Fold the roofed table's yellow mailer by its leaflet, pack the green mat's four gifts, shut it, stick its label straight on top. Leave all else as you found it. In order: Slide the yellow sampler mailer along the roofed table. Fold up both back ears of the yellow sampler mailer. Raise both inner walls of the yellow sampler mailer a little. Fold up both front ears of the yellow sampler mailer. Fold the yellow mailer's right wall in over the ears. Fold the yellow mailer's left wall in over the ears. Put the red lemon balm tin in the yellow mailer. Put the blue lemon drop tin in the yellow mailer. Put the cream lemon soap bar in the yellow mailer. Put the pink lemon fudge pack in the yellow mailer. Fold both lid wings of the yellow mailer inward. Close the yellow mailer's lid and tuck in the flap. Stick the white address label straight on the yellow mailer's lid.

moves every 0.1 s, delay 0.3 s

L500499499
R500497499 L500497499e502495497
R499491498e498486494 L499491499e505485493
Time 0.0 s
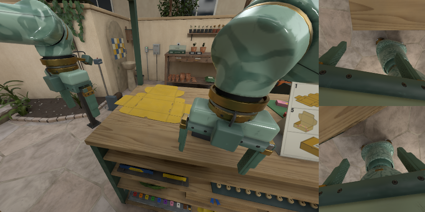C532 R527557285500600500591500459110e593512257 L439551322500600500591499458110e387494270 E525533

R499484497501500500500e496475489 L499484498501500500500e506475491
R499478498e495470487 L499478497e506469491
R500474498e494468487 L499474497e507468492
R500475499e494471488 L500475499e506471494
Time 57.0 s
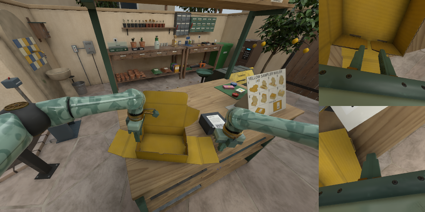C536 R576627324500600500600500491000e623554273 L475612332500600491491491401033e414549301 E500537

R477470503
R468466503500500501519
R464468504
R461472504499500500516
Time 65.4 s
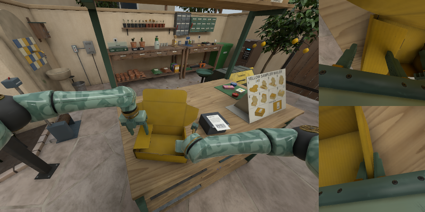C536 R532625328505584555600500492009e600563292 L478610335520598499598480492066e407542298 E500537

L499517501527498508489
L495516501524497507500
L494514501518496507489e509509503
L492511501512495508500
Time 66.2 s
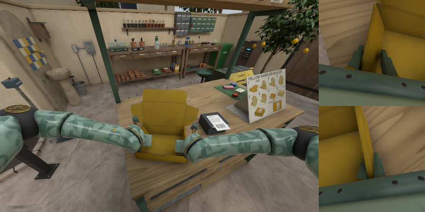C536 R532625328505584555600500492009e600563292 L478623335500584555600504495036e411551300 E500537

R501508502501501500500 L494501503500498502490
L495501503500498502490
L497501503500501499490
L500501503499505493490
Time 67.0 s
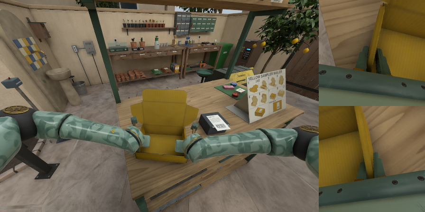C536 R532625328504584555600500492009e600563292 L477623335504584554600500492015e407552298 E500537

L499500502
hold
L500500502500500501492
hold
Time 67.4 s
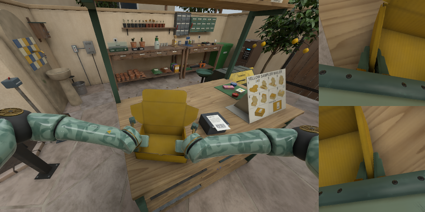C536 R532625328505584555600500492009e600563292 L476623335505584554600499492012e406552297 E500537

L500501502500499501497
hold
hold
hold
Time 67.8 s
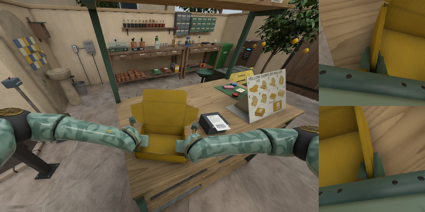C536 R532625328505584555600500491009e600563292 L476623335505584554600499492009e406552297 E500537

hold
hold
hold
L501501501
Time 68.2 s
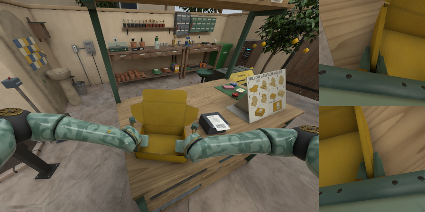C536 R532625328505584555600500491009e600563292 L476623335505584554600499492009e406552297 E500537

L501505501
L501509501
L501513502502500501500
L501516503503500501500
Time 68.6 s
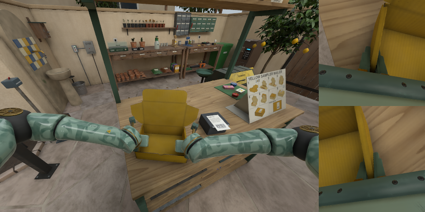C536 R532625328505584555600500491009e600563292 L476624335505584554600499492009e406552297 E500537

L501519503503499501500
L501520503503499501500
L501520503503499501505
R500502503500500500500 L500500503500500500500
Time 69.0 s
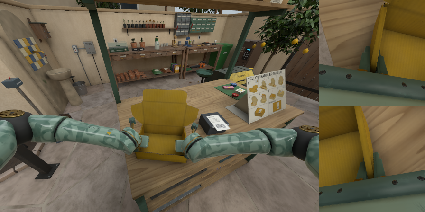C536 R532625329505584555600500491009e600563293 L476624336506582556600499491009e406553298 E500537

L500502502
R501502502500500500500 L501501503
hold
R501502500 L501501500501500500500
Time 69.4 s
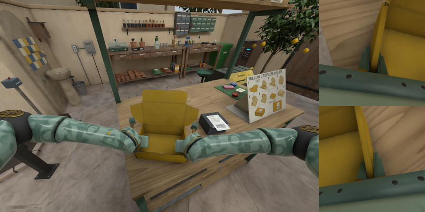C537 R532625328505584554600500491009e600562292 L476624335506583555600499491010e406553296 E500537

R501499500
R501494500
R502491503501499500500 L502500501501499500500
R504494509500498501500 L503500505501497501500
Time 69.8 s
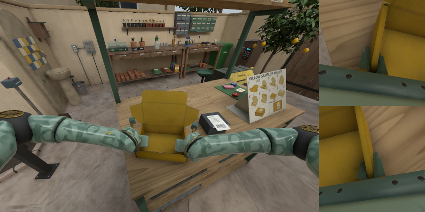C537 R532625328505584554600500491009e600562292 L476624336506583555600499491009e406553296 E500537

R506497516500496501500 L505500509500496502500
R509499522500495501500 L507501512500494502500
R510499526500494502500 L509501514500493502500
R510499528500493502500 L509501515500493501500
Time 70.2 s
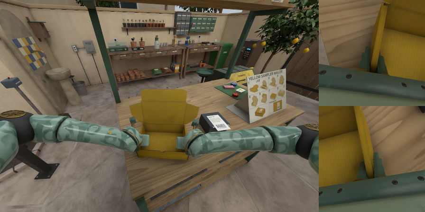C537 R534623332504584554600499494009e601561292 L478624337506583556600498493010e407554297 E500537

R509498524501494501500 L508500513501493501500
R507498519501496501500e504494498 L506500510501495501500
R503499512500498501524 L504501506500497501524
R500499506500499501500 L501502503
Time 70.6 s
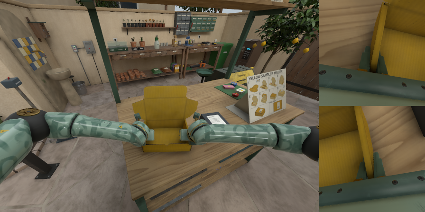C537 R538623344498584554600499505009e605559289 L482624344499583556600498504009e415554300 E500537

R498488498497500501500 L501490497497499501500
R500466490491500500500 L501468490493500501500e498473503
R502451486485501500500 L499453486486500500500
R504449485479502499500 L495451485479501500500
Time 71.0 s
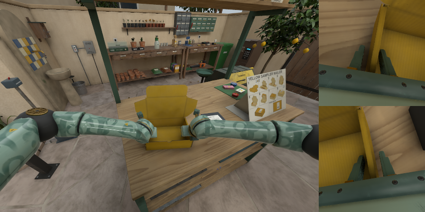C537 R539621347497585553600500507033e605557290 L483623345497584554600499507033e418553301 E500537

R509450486480503499500 L487454486480503499500
R517449485487504500500 L473457486486505499500
R525449484494506499540 L462461486493507500536
R529449484499508499540 L456464487498509500500
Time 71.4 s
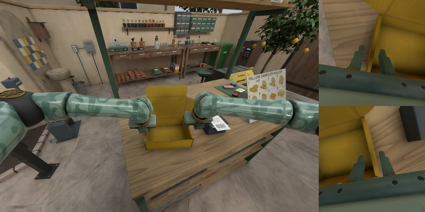C537 R540602343498594533600500505033e605545291 L482605340498594535600500506033e415541301 E500537

R530451485501508499532 L454467488500509500500
R531453485502508499500 L453468488501509500500
R532452484502508500500 L453468488501509500500
R532451484502508500500 L453468488500509500500
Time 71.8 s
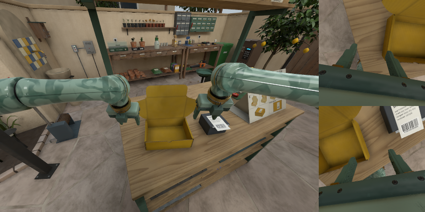C537 R553578336502596527600500494076e614528283 L462587334503596527600499493069e395530290 E500537

R531452485501508499500 L453468488500509501500
R531452485501508499500 L453468488501509501500
R525462488501507499500 L453467488501509500500
R512482494 L453467488501509500500
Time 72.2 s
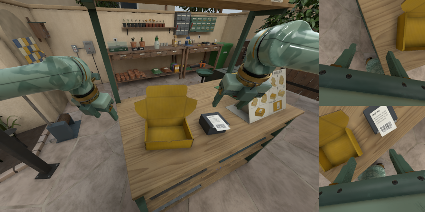C537 R565559330504595530599500484076e620521274 L445575330506596528598499481069e382529278 E500537

R503497499500501499500 L453468489501509500500
L453469489501509500500
L454468488501509500500
R501499499 L453467488501509500500
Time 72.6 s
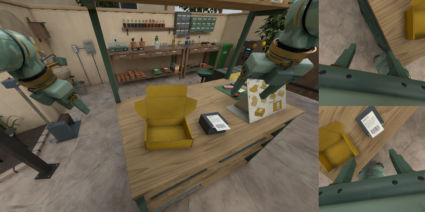C537 R573547327507595531597500477076e623516266 L422559325511595529594500466069e369529258 E500537

L463475491501507501500
L482488495
hold
hold
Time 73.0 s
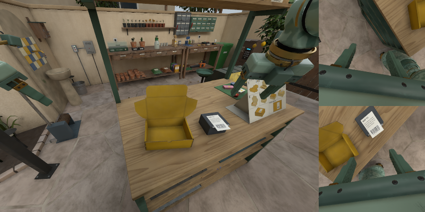C537 R573547327508595531597500477076e623516266 L405547321515594530589500455069e366530250 E500537

hold
hold
hold
R500500499 L499499499
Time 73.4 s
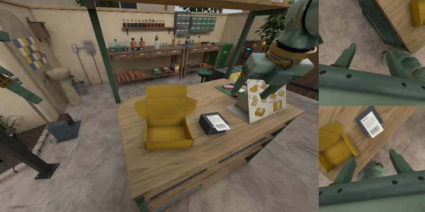C537 R573547327508595531597499477076e623516266 L402545320515594530589501454069e366530248 E500537

L499498498
R500499499
R500499499
hold
hold
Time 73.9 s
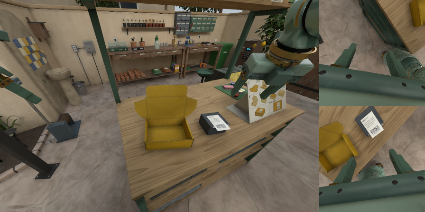C537 R573547326508595531597499477076e623516266 L402545320514594530589501454069e366530248 E500537

B502496498
B505488494
B509478490
B513469486
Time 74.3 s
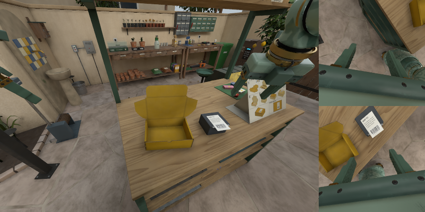C537 R573547326508595531597499477076e624516266 L402545320515594530589501454069e366530248 E500537

B516461482
B518454478
B520447475
B522443473
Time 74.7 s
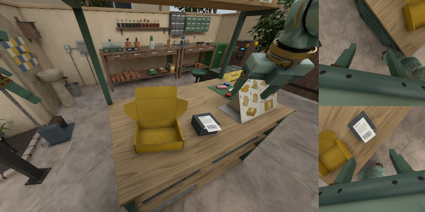C537 R573547326508595531597499477076e621516266 L402545320515594530589501454069e364530246 E500537

B524440471
B524439470
B524438471
B524439471
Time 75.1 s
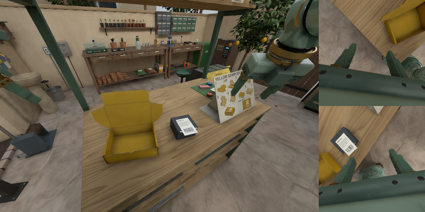C537 R573547326508595531597499477076e623516266 L402545320514594530589501454069e366530248 E500537

B523442472
B521447475
B519452478
B517459480
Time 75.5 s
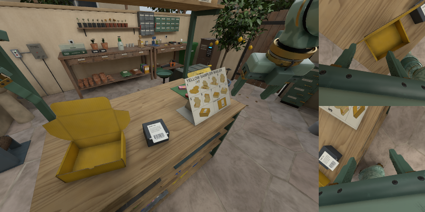C537 R573547326508595531597500477076e623516266 L402545320514594530589501454069e365530248 E500537

B513467484
B510475488
B506485493
B503494497
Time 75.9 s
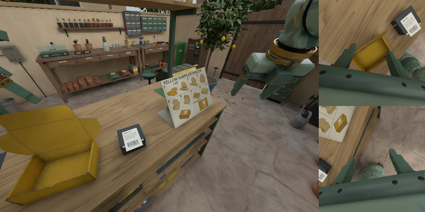C537 R573547326507595531597500477076e622516266 L402545320514594529589501454069e365530248 E500537

B502498499
B503498499
B505496497
B508494496
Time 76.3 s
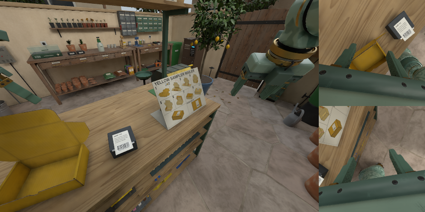C537 R573547326508595531597500477076e623516266 L402545320514594530589501454069e366530248 E500537

B510493495
B513491494
B515490493
B516488492
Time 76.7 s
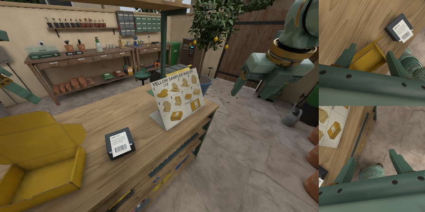C537 R573547326508595531597499477076e623516266 L402545320514594530589501454069e366530248 E500537

B518487490
B520485489
B522484489
B523483489
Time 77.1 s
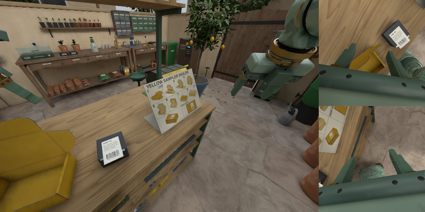C537 R573547326508595531597499477076e622516266 L402545320515594530589501454069e365530247 E500537

B524482488
B526481487
B527481486
B527480486
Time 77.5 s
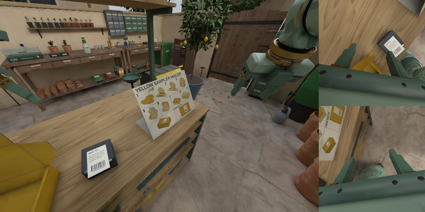C537 R573547326508595531597499477076e622516265 L402545320514594530589501454069e365530246 E500537

B528480486
B529479486
B528479485
B528479485
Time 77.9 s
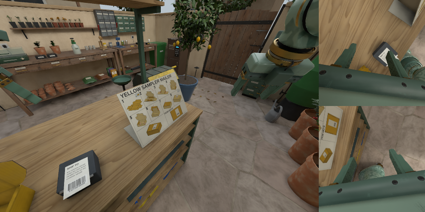C537 R573547326508595531597499477076e623516266 L402545320514594530589501454069e366530248 E500537

B529479486
B529479486
B528480486
B527480486
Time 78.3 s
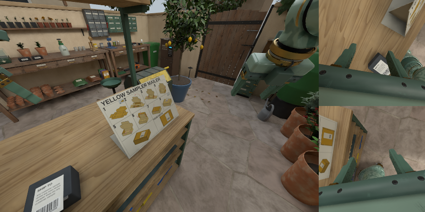C537 R573547326508595531597499477076e623516266 L402545320514594530589501454069e366530248 E500537

B526480487
B525481487
B524483488
B522484489
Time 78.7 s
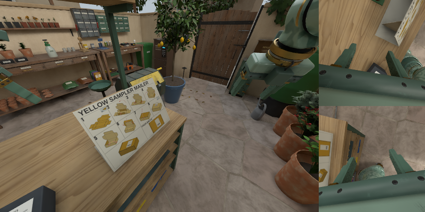C537 R573547326508595531597499477076e623516266 L402545320514594530589501454069e366530248 E500537

B521485489
B519486490
B518487491
B516488492
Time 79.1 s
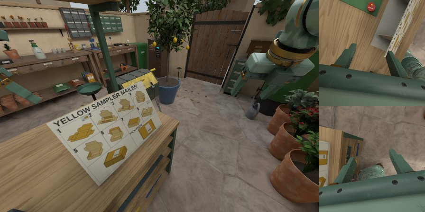C537 R573547326508595531597499477076e622516265 L402545320514594530589501454069e365530246 E500537

B513490493
B511492494
B509494496
B507495497
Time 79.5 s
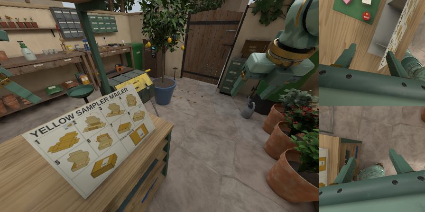C537 R573547326508595531597499477076e623516266 L402545320514594530589501454069e366530248 E500537

B505496498
hold
hold
hold
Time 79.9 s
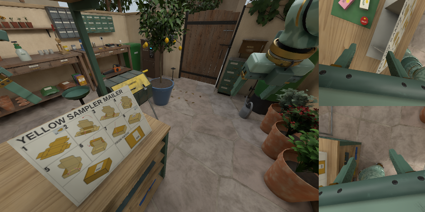C537 R573547326508595531597499477076e623516266 L402545320514594530589501454069e366530248 E500537

L492515515501505499500
L486532532501509499500
L485539538501510499500
L486540536502510498500
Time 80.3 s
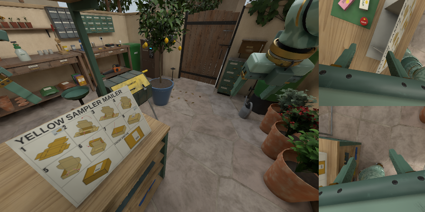C536 R573547326508595531597500477076e623516267 L401548323516594530587501451069e366531249 E500537

L491543531502509498500
L496547527502508499500
L501550523502506500500
L506553519502504500500
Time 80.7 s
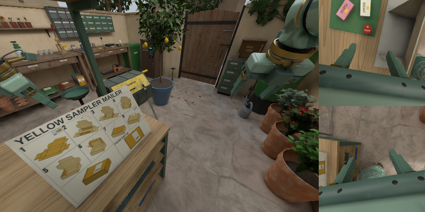C537 R573547326508595531597499477076e623516266 L395563336522593528580499440069e367535253 E500537

L509553515502503500500
L510553513501503499500e505513510
L510553513501503499500
L509550513501503500500
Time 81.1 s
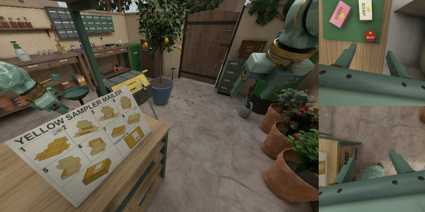C537 R573547326508595531597499477076e623516266 L397585346525593528575500434069e369541259 E500537

L506531508501502500500
L503510502
hold
hold
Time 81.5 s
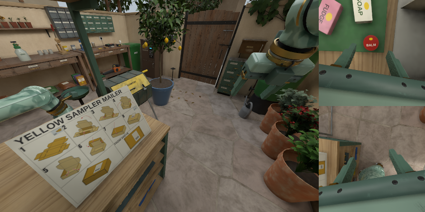C537 R573547326508595531597499477076e623515266 L401607351527592527572499430069e372548265 E500537

hold
hold
L501499500
L501499501
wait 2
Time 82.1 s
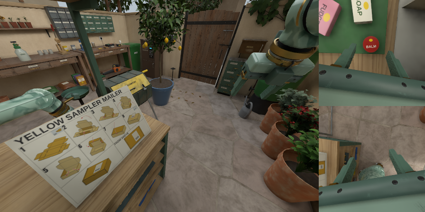C537 R573547326508595531597499477076e623515266 L401608351527592528572500430069e372549266 E500537

hold
L502510502500500500496
L504521504
L504526505
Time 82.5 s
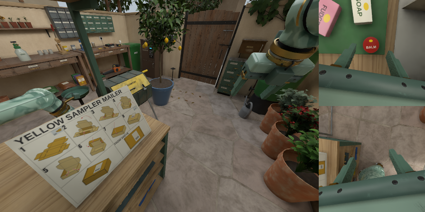C537 R573547326508595531597499477076e623515266 L401608352527592528572500430069e373549266 E500537

L504526505
L504525504
L503523503
L501514502
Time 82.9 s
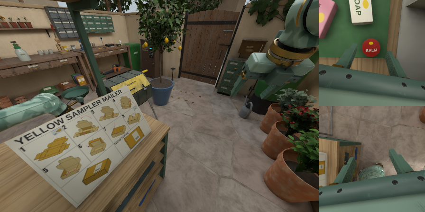C537 R573547326508595531597499477076e623515266 L403617354527592528572500430065e375553269 E500537

L501505500
hold
L500499499500500500496
hold
